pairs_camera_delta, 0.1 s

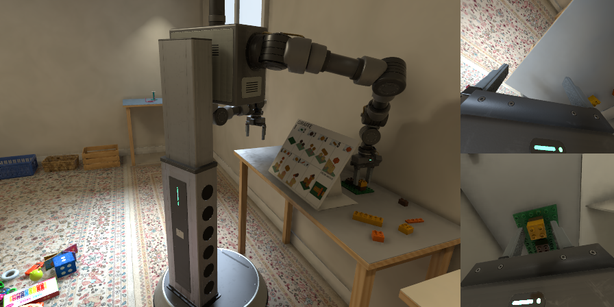R 572 120 1250, -1 95 32, -95 9 -29, 53. L 155 -107 1780, -1 95 32, 75 22 -62, 110. Base. Camera 551, 1 -95 -32

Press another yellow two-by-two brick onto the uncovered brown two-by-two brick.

R: position x=+0 y=+0 z=+0 rotation rx=+0.0 ry=+0.0 rz=+0.1 grip=-1 | L: position x=+0 y=+0 z=+0 | base forward=+0 left=+0 turn_left=+0.0
